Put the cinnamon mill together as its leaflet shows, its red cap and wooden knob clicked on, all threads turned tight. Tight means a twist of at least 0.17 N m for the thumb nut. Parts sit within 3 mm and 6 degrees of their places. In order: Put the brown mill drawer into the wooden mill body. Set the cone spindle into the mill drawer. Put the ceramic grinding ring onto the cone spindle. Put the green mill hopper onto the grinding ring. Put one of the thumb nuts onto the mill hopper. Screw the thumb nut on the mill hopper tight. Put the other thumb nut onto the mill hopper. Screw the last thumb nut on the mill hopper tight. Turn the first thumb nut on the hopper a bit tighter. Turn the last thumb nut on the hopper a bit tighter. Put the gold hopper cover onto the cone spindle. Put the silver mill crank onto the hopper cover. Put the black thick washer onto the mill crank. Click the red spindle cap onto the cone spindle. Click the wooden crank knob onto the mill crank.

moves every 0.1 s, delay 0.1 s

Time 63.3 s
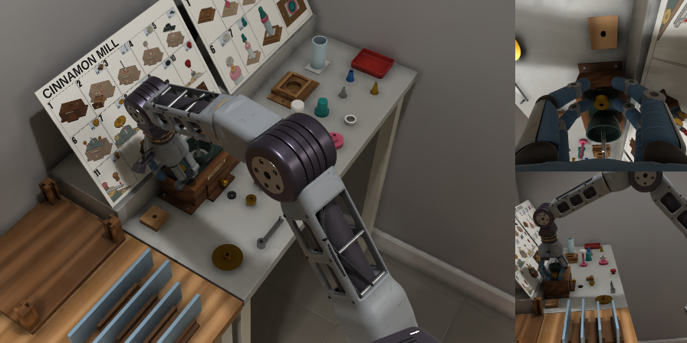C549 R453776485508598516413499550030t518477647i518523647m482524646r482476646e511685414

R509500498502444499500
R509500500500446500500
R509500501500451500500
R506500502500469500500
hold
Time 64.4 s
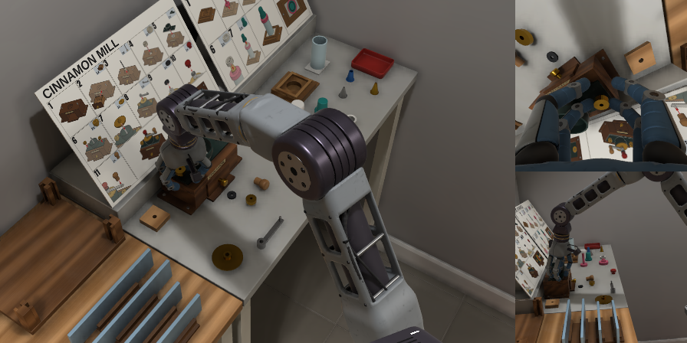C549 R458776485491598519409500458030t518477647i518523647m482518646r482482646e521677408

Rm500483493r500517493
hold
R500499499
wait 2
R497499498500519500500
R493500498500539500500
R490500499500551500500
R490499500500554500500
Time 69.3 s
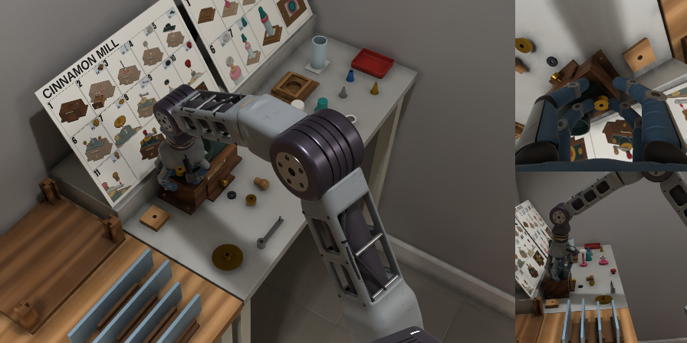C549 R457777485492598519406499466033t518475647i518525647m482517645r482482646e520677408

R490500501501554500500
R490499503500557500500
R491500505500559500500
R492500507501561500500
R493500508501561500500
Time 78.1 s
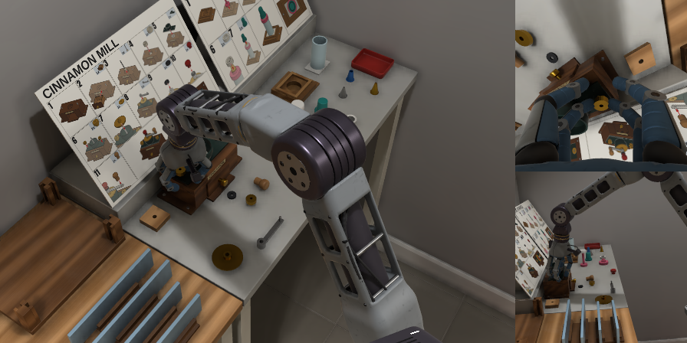C549 R458777485491598519409500459033t518475647i518525647m482518645r482483646e521677409

R491499499501551500500
R490499501500553500500
R490499503500557500500
R491499505501559500500
R492499507501561500500
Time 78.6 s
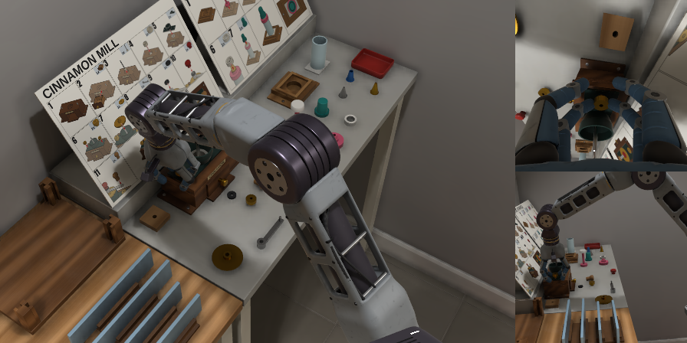C549 R453777485510598518413500549033t518475647i518525647m482517645r482482646e512683411

R493499509501561500500
R496499510500559500500
R498499510500556500500
R499499507501540500500
R500499503501519500500
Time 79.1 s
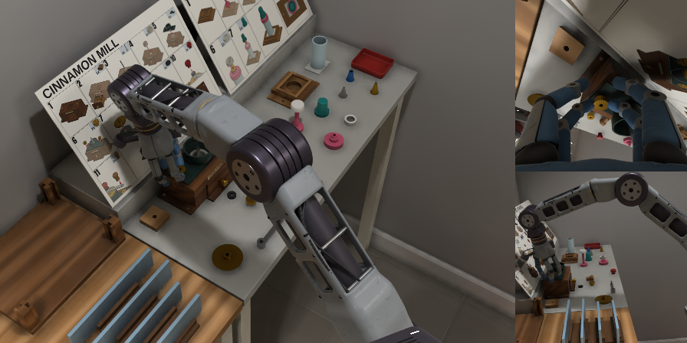C549 R451777488520598502488500599033t518475647i518525647m482517645r482482646e503695422

hold
hold
R500498500500498499500m500485494r500515494
R500499499500495499500m500493498r500507498
R501499496500478500500m500499500r500501500
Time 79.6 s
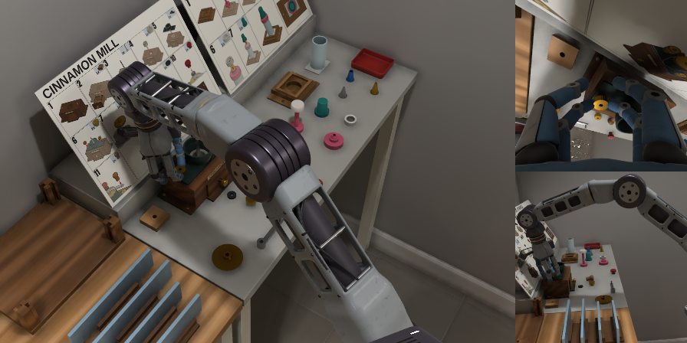C549 R451777489521598500504500600033t518475647i518525647m482517645r482482646e503697423

R502498493500460500500t500501500i500499500m500499500r500501500
R503499490500447500500t500502500m500499500
R504500490499442500500
R507500492499440500500
R509500494500440500500m500498499
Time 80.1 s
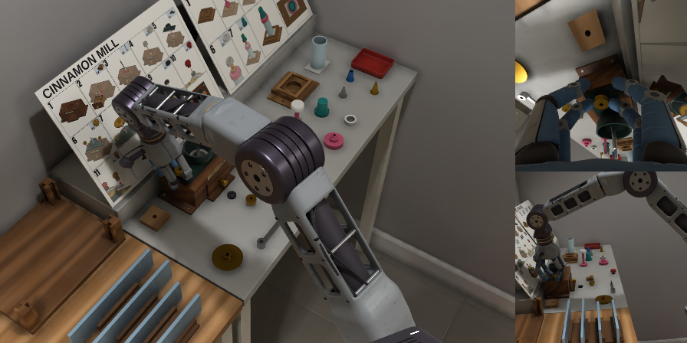C549 R452777486515598514431500573031t518477647i518524647m482519646r482481646e507688416

R510500495500441500500m500497499
R510500497500442500500m500497498
R510500499500444500500m500496498r500503499
R509500501500448500500
R506500502500465499500m500496499
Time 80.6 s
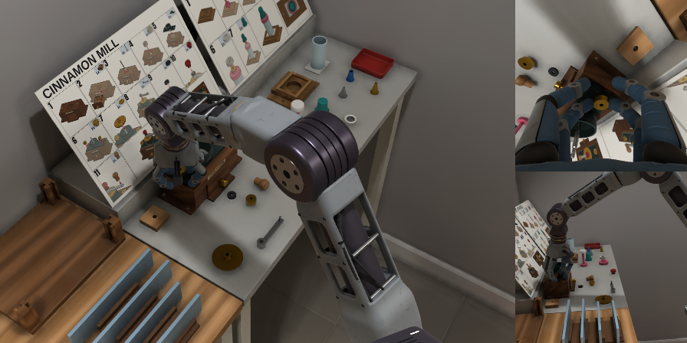C549 R457777484495598521402499479030t518477647i518524647m482519645r482481646e518678408

R502500501500484499500r500503499
Rm500495499
hold
Rm500495501r500505500
Rm500484494r500516495
hold
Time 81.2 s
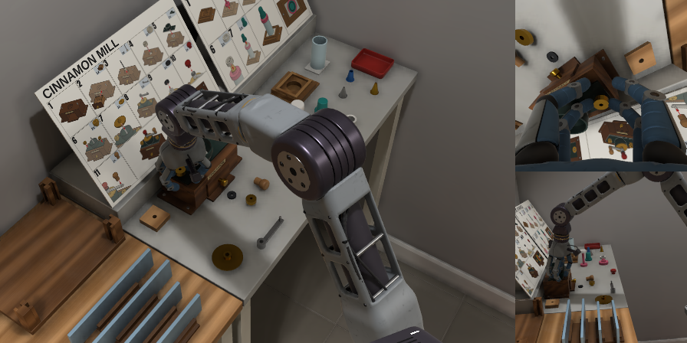C549 R458777485491598520409500458030t518477647i518524647m482518646r482481647e521677408

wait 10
R501501500
hold
hold
R497500499500519500500
R493500498500539500500
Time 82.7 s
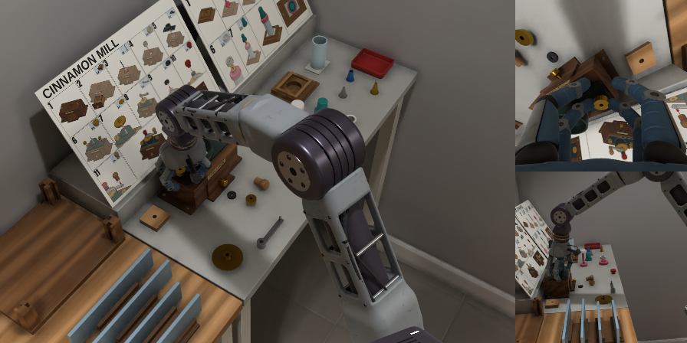C549 R458777485491598520409500458030t518477647i518524647m482517646r482482646e521677408

R491501499500551500500
R490501501500554501500
R490500503500557501500
R491500505500559500500
R492501507500561500500
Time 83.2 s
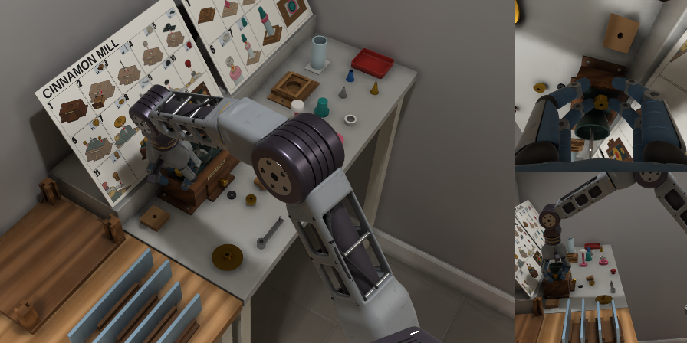C549 R454777485508598519408499539030t518477647i518524647m482517645r482482646e512683411

R493501509501561500500
R495500510501559500500
R497500510500556500500
R499500507500540500500
R500500503500519500500
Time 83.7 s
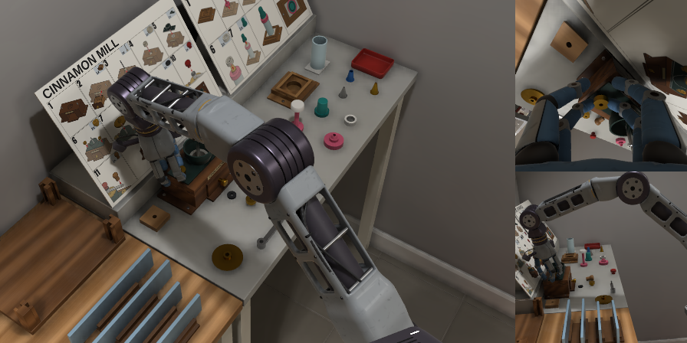C549 R451777488520598505479500598030t518477647i518524647m482517645r482482647e503695422

hold
hold
R500500500501499500500m500487495r500513495
R500500499500495500500m500494498r500506498
R500500496500478500500m500500501r500500501
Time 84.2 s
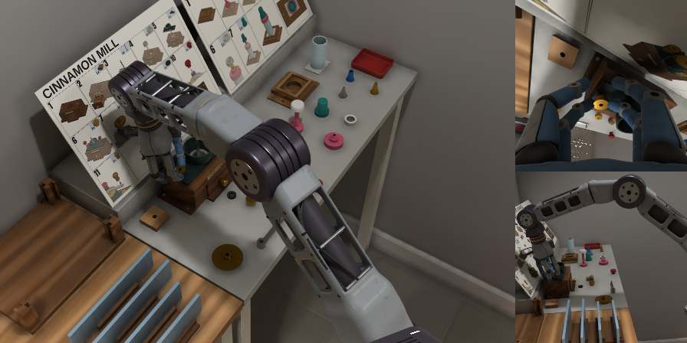C549 R451777489521598499505500600030t518477647i518524647m482517645r482482647e503697423

R501500493500459500500t500499500i500501500m500501500r500499500
R503500491500447500500
R505501490500442500500t500498500i500502500m500500499r500500499
R507500492500440500500t500498500i500503500m500501500r500499500
R509499493500440500500t500499500i500501500m500501500r500499500
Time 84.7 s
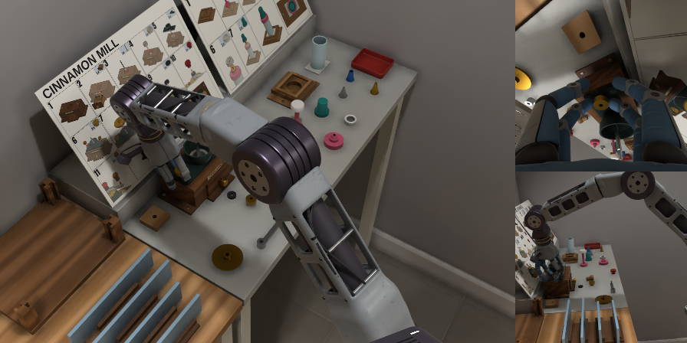C549 R452777486516598513439500579032t518476647i518525647m482519646r482480647e507688416

R510500496500441500500
R510499497500442500500i500499500m500501500r500499500
R510500500499445500500
R509500501499448500500m500501500
R506500502500464500500m500503500r500496500
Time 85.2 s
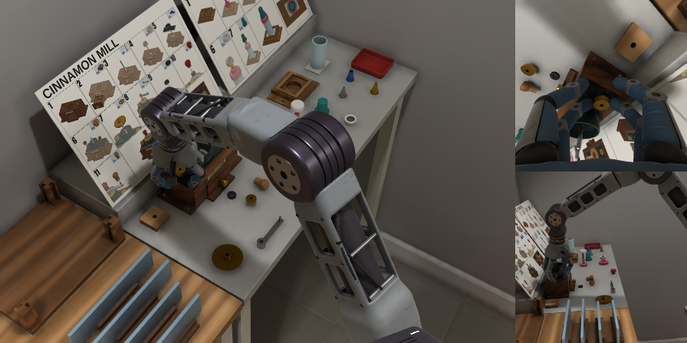C549 R456777484497598521401500489034t518475647i518526647m482521646r482479647e518678409

hold
R500500500500497500500r500497500
Rm500502501
hold
Rm500494501r500505500
Rm500484496r500515497
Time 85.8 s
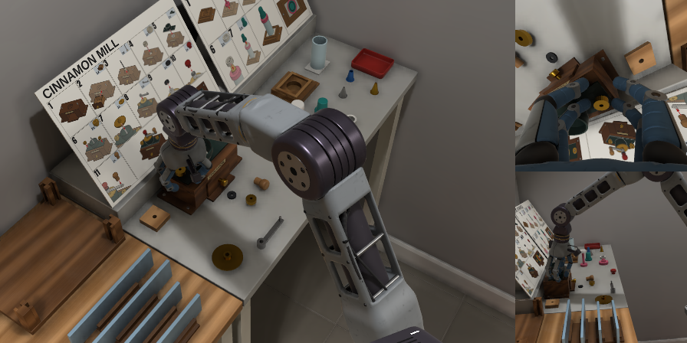C549 R458777485491598519409499458034t518475647i518525647m482524647r482475647e521677408

Rm500483494r500518494
Rm500483493r500517493
Rm500483493r500517493
Rr500517493
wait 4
R497499499500520500500
R493499498500541500500
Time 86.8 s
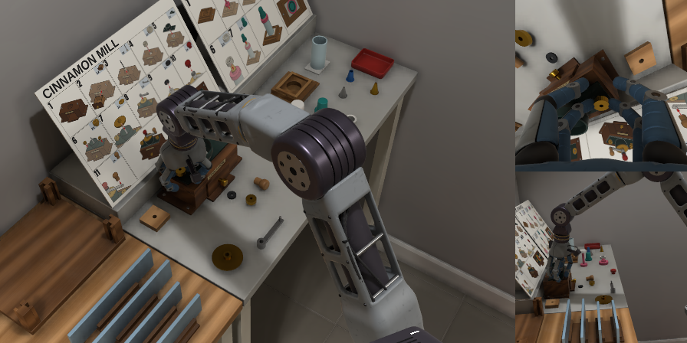C549 R458777485491598519409500458034t518475647i518525647m482517646r482483646e521677409

R490499499500552499500
R490499501500554500500
R490499503501557500500
R491499505501560500500
R492500507501561500500
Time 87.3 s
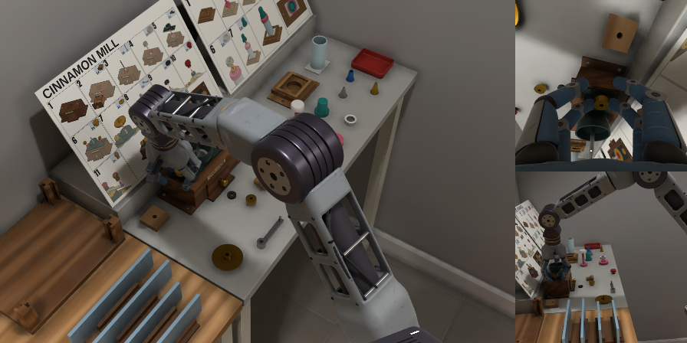C549 R454777485508598519409500541034t518475647i518525647m482517646r482483646e512683411

R493499509501561500500
R495499510500559500500
R498500510500555500500
R499499507501538500500
R500499503
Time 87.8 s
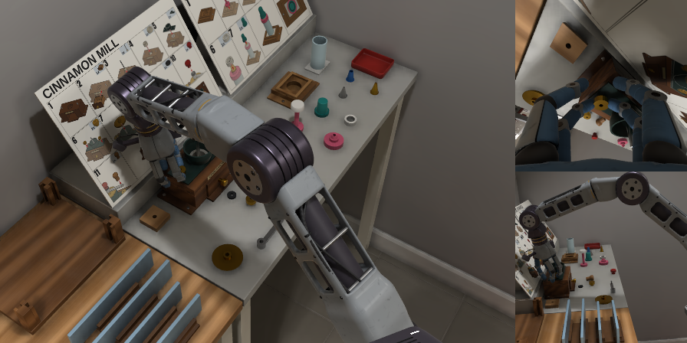C549 R451777489520598502490500600034t518475647i518525647m482517646r482482646e503696422

R500499500500503500500
R500499500
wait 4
R500498500
hold
hold
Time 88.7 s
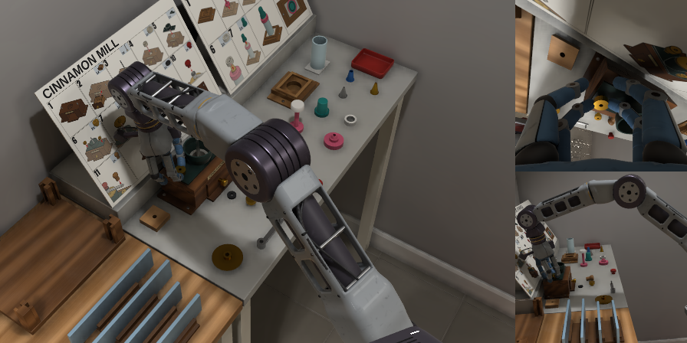C549 R451777489520598499504500600034t518475647i518525647m482517646r482482646e503697423

Rm500486494r500515494
R500499499500495500500m500494498r500506498
R500499496500478500500m500499500r500501500
R501498493500460500500t500501500i500499500r500501500
R503499491500447500500t500502500i500498500m500499500
R505500491500442500500
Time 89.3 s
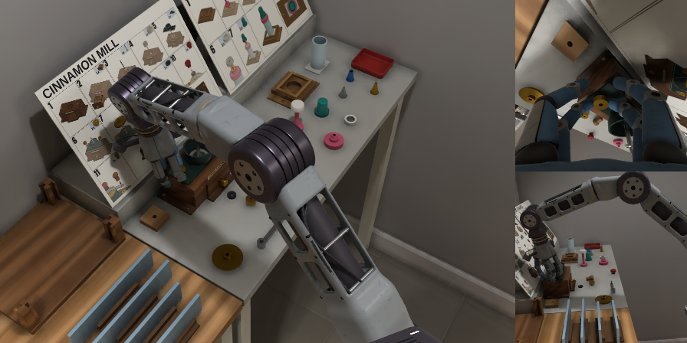C549 R451777488519598505476500597034t518475647i518525647m482518646r482480646e504694420

R507500491500440500500
R509500493500440500500m500498499r500503499
R510500496500441499500
R510500498500442499500m500497499r500503499
R509500499500444500500r500503499
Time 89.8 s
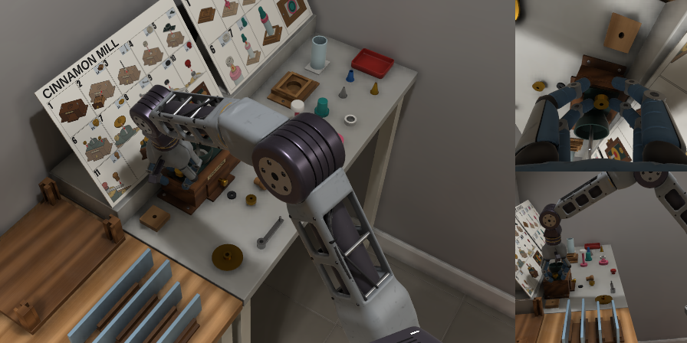C549 R455777485505598520404500528030t518477647i518523647m482519646r482481646e514681410

R509500500500448500500m500496499r500504499
R507500502500465500500
R503500501500484500500
Rm500495498r500504499
hold
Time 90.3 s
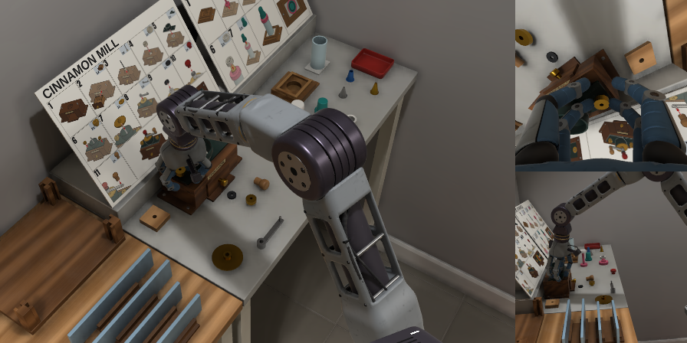C549 R458777485490598520410500457030t518477647i518523647m482519646r482481646e521677408

hold
Rm500494498
Rr500505498
R500501500
hold
Rm500493498
Rr500505499
hold
Rm500488498r500512498
Rm500484494r500516494
hold
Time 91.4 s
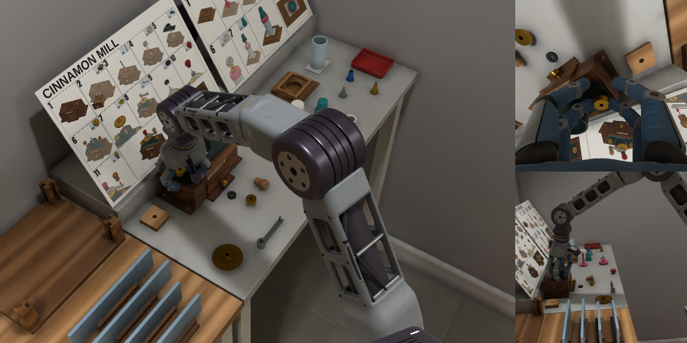C549 R458777485491598520409500458030t518477647i518523647m482518646r482482646e521677408

Rm500484493
hold
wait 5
R496500499499519500500
R493500498499539500500
R491500499500551499500
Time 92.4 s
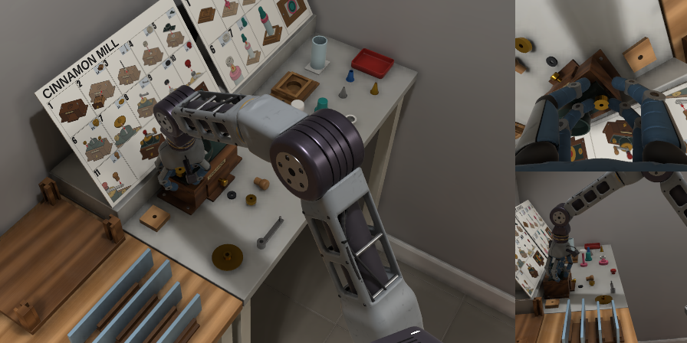C549 R457777485492598520406499466030t518477647i518523647m482518646r482483646e520677408

R490500500501554499500
R490500503501557500500
R491500505501559501500
R492500507500561500500
R493500508500561500500
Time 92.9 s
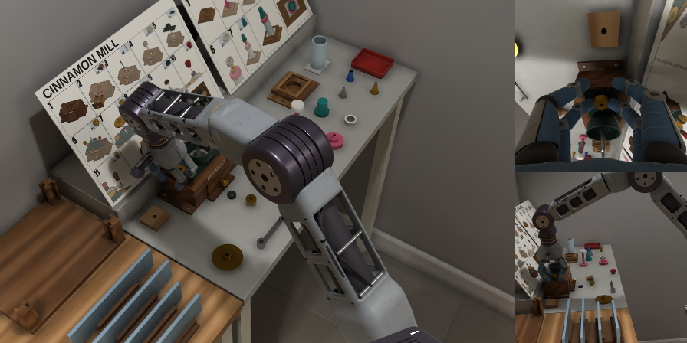C549 R453777485512598517418500558030t518477647i518523647m482517646r482482646e510685413

R495500509500559500500
R497500510501556500500
R499500507501540500500
R500500503501519500500
hold
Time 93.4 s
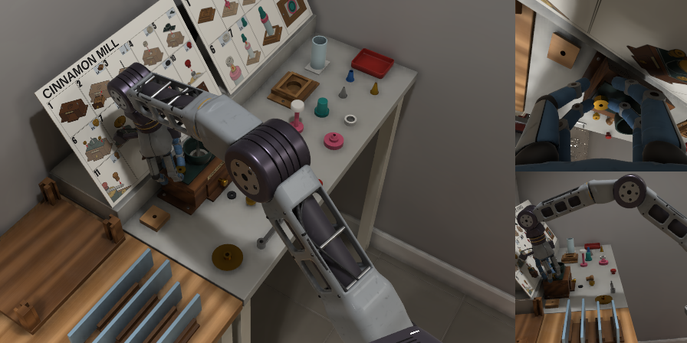C549 R451777489521598499504500600030t518477647i518523647m482517646r482482646e503697423

hold
R500500500500499500500m500486495r500514495
R500500499500495500500m500494498r500506498
R500500496500478500500m500500501r500501500
R501500493500459500500t500499500i500501500m500501500r500499500
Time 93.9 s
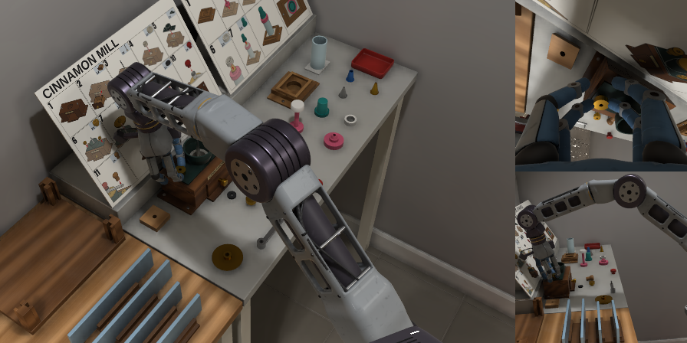C549 R451777489521598500499500600030t518477647i518523647m482518646r482481646e503697423

R503500491500447500500
R505500491499442500500t500498500i500502500m500501499
R507499492499440500500t500498500i500502500r500499500
R508500493500440500500t500499500i500501500
R510500495500441500500
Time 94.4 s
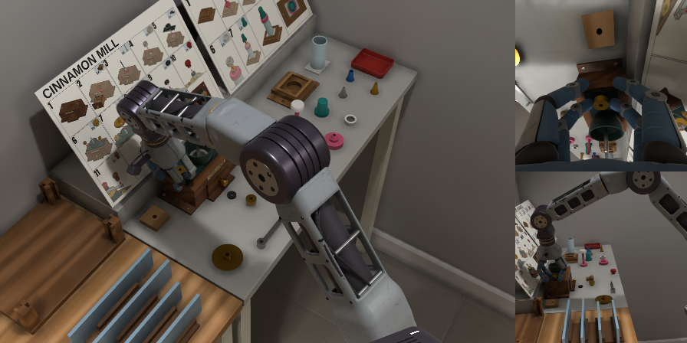C549 R453777485511598517417500556034t518475647i518525647m482520646r482480646e509686414

R510500497500442500500m500502500r500498500
R510500500500445500500m500503501r500497500
R509500501500449500500m500503501
R506500502500464500500m500503501r500498500
R502499501500483500500
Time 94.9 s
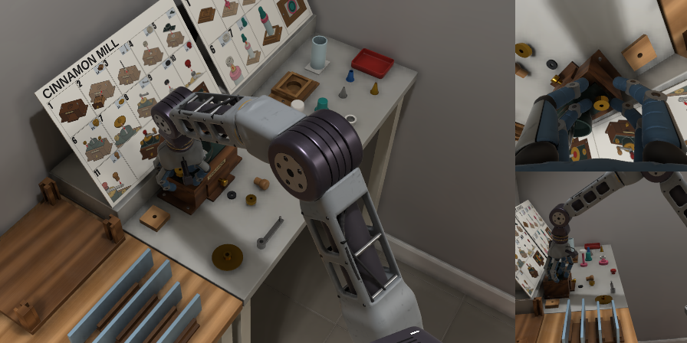C549 R457777485492598520407500465035t518475647i518525647m482523646r482477646e519678408

Rm500502500
R500500500
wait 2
Rm500490501r500509501
Rm500483494r500517494
Rm500483494r500517494
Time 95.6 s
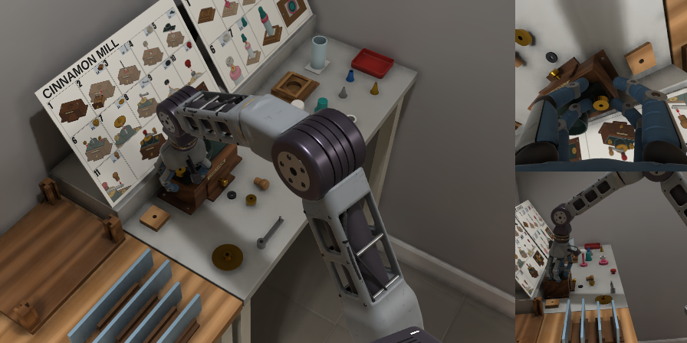C549 R458777485491598520409500458035t518475647i518525647m482520647r482480647e521677408

Rm500483493r500517493
Rm500483493r500517493
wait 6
R500498500
hold
hold
R500498500500500500500
hold
R500499499500503500500
R497499499500520500500
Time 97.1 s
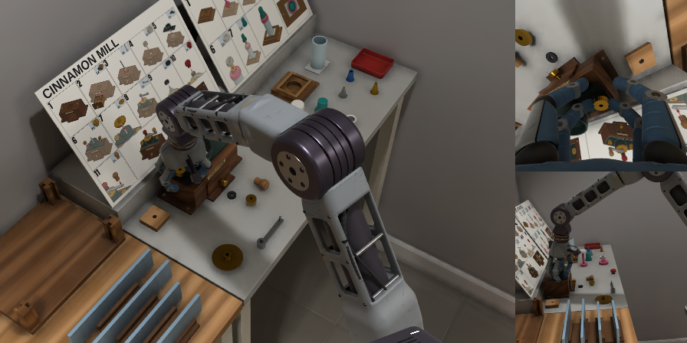C549 R458777485491598519409500458035t518475647i518525647m482517645r482482645e521677409

R493499498500538500500
R491499499500550500500
R490499500501554500500
R490499503501557500500
R491499505501559500500
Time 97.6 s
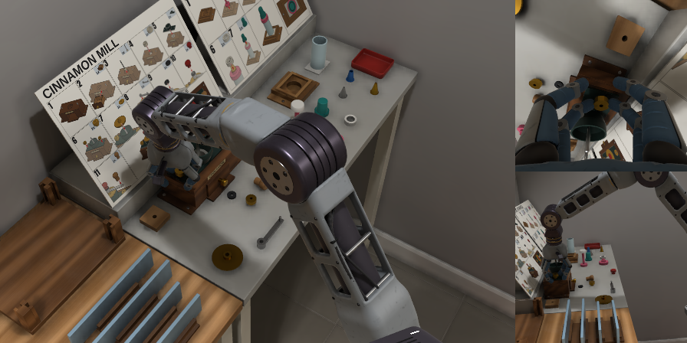C549 R454777485506598520405500530035t518475647i518525647m482517645r482482645e514681410

R492499507500560500500
R493499508500560500500
R495499509501559500500
R497499510501557499500
R499499507500540499500
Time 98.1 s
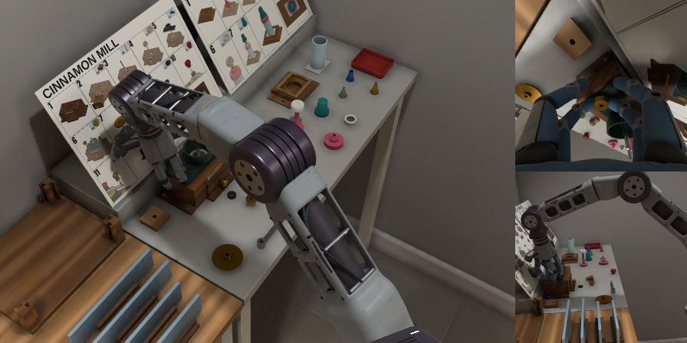C549 R451777488520598504479500598035t518475647i518525647m482517645r482482645e504693419

R500499503500518500500
R500498500
hold
Rm500485494r500515494
Rm500493498r500507498
R500499500500498500500m500499500r500501500
R500499497500484500500t500501500i500499500m500499500r500501500
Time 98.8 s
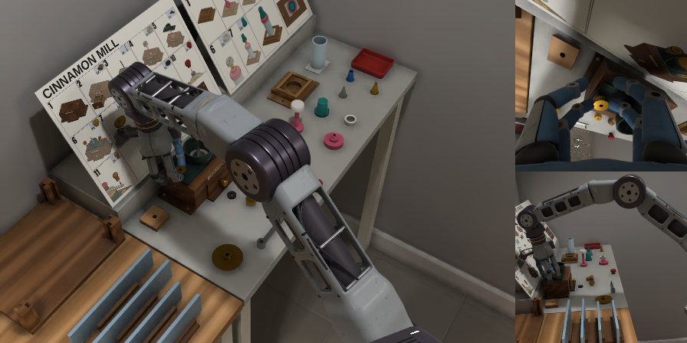C549 R451777489520598499504500600035t518475647i518525647m482518646r482482646e503697424

R501499493500465500500t500502500i500498500
R503499491500450500500
R504500491500443500500
R506500491500441500500
R508500492500440500500m500497499r500503499
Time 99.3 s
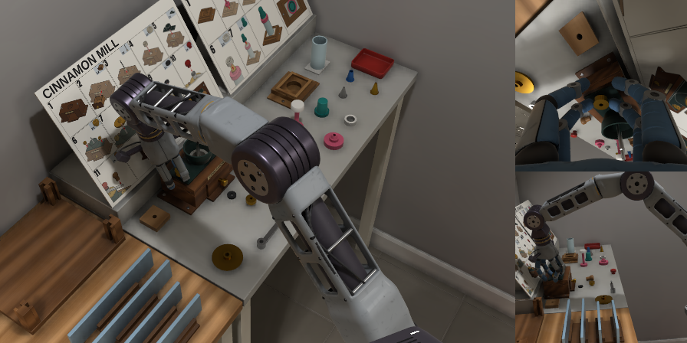C549 R452777487517598511444500583031t518476647i518524647m482519646r482481646e506689416

R510500495500440500500
R510500497500441500500r500504499
R510500499500444500500m500496499r500504499
R509500501500446499500m500496498
R507500502500459499500m500495498
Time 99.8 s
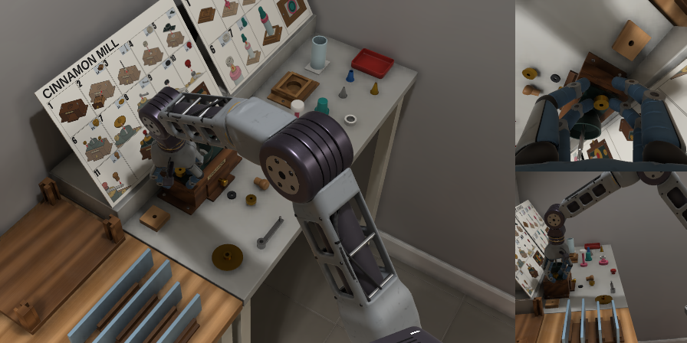C549 R456777484498598521400499494031t518477647i518524647m482519646r482481646e517679409

R504500501500478500500r500505498
hold
Rm500495498r500505498
Rm500494498
Rm500486496r500514496
Rm500484494r500516494
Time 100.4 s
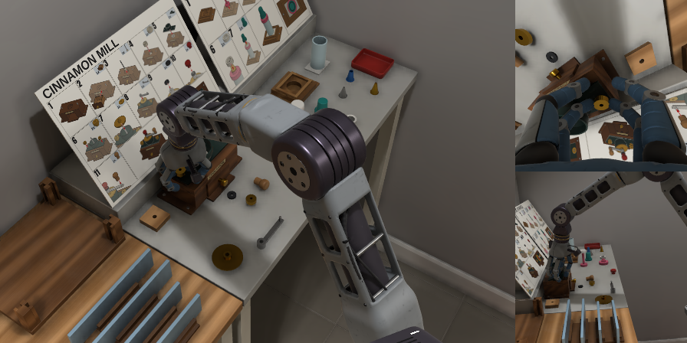C549 R458777485491598520410500457031t518477647i518524647m482518646r482481646e521677408

hold
hold
hold
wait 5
R496500499500520500500
R493500498500540500500
